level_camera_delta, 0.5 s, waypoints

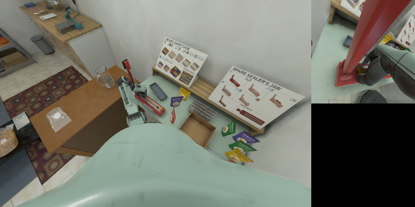R -133 807 587, 0 100 0, 95 0 30, 25, tips 19 25 149, 19 88 150, 8 52 89, -13 48 80. Camera 1644, 0 86 51, 100 0 0

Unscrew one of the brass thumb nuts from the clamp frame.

R499502500500500500491t500507500i500495500m500500500r500500499
